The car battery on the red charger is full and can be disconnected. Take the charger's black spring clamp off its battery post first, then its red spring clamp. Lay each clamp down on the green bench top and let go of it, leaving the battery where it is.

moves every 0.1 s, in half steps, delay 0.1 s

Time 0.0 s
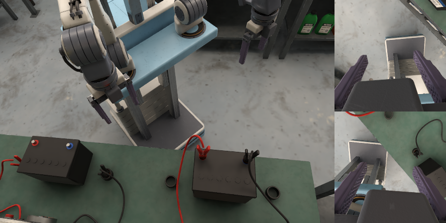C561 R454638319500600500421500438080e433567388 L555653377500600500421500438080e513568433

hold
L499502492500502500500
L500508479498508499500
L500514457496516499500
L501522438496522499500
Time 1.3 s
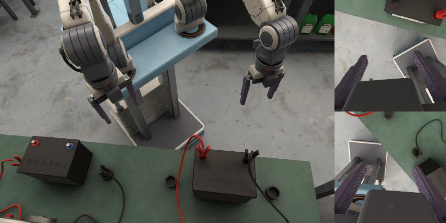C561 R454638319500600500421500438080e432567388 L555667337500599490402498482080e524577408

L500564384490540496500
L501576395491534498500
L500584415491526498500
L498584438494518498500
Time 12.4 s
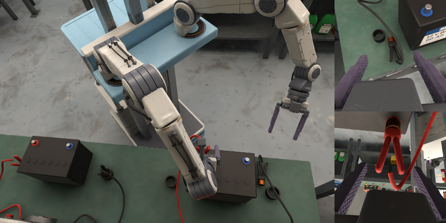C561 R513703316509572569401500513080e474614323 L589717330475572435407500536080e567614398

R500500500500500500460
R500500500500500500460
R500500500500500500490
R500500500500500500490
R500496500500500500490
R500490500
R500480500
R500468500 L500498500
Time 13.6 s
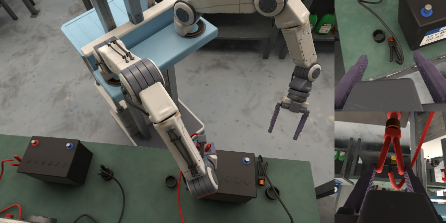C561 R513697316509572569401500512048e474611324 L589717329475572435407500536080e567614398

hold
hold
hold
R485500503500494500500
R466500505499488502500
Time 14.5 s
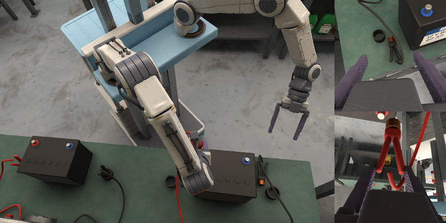C561 R504695318501574567400500502048e471606326 L589717329475572435407500536080e567614398

R389506515490458505500
R388510514488456505500
R392520512488456505500
R394528512488456505500
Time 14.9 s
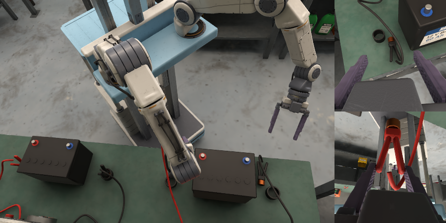C561 R485696320483578560403497477048e467598330 L589717329475572435407500536080e567614398

R399540510488456505500
R403552508488456505500
R408566508488456505500
R413578506488456505500
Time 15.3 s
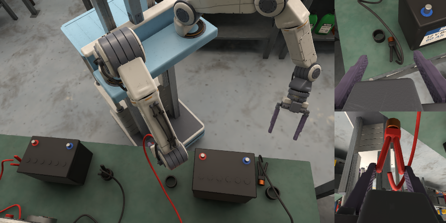C561 R467703322467582547412492453048e465594332 L589717330475572435407500536080e567614398

R418590506488456505500
R421600506488456505500
R425606504487456502500
R429608505487458502500
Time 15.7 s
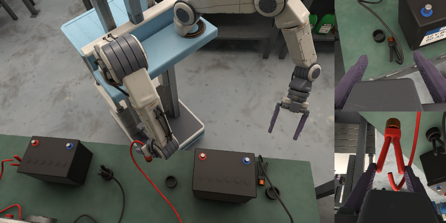C561 R452718323454583530428485432048e466598329 L589717330475572435407500536080e567614398

R436606503487460502500
R445602505490466502500
R462592504494476500500
R475580505497486500500
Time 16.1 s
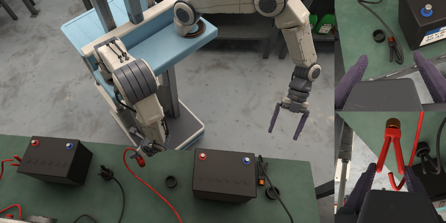C561 R440738324447584513447479418048e470611322 L589717329475572435407500536080e567614398

R474558512
R463540521
R452528527
R449532528
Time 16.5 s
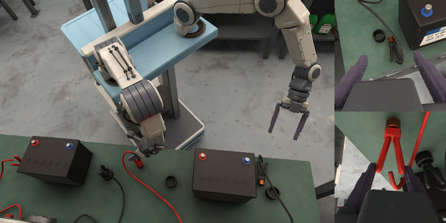C561 R434749326446584508452477415049e471622316 L589717330475572435407500536080e567614398

R448540526
R452544522
R454548516
R457546513
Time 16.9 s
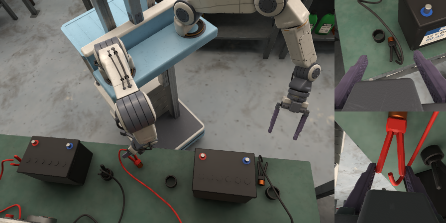C561 R425754331446584508452477415049e466629312 L589717330475572435407500536080e567615398

R462540510499500502500
R472532508
R480522504
R486516504
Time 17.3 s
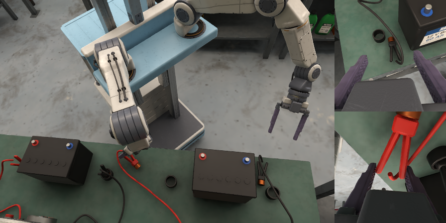C561 R419762333446584507453477415048e460638307 L589717330475572435407500536080e567614398

hold
hold
hold
R496502502500500500520
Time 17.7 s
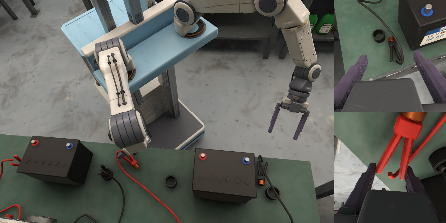C561 R417764333446584507453477415048e459641307 L589717329475572435407500536080e567614398

hold
hold
hold
R503498500
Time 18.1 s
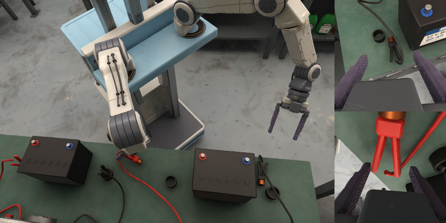C561 R417764333446584507453477415068e458641306 L589717329475572435407500536080e567614398

R508490499
R514478499
R524462497
R531448495500500500512
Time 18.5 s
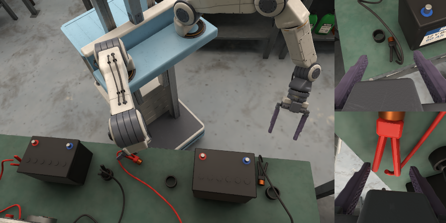C561 R418763333446584507453477415068e460639307 L589717329475572435407500536080e567614398

R542432489
R547420485
R549412477
R548410473
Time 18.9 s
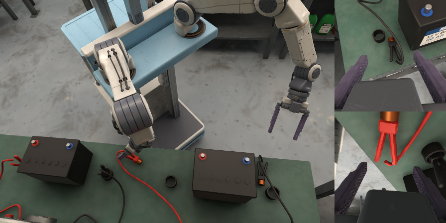C561 R425751331446584507453477415080e465626312 L589717329475572435407500536080e567614398

R542414470
R536424471
R528440477
R521456481
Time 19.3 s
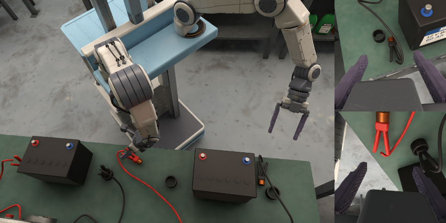C561 R433736326447584507453477415080e467609321 L589717329475572435407500536080e567614398

R512474489
R505488494
hold
hold
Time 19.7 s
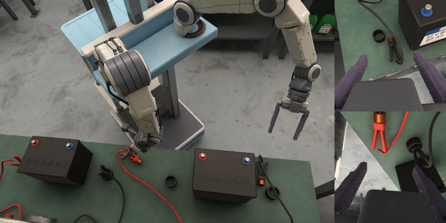C561 R435730324446584507453477415080e467603325 L589717330475572435407500536080e567614398

hold
hold
hold
hold
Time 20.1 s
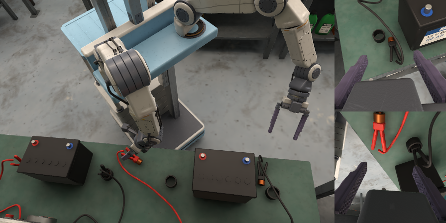C561 R435730324446584507453477415080e467604325 L589717330475572435407500536080e567614398

hold
hold
hold
hold
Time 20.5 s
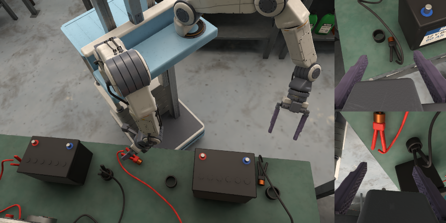C561 R435730324446584507453477415080e467604325 L589717330475572435407500536080e567614398

done
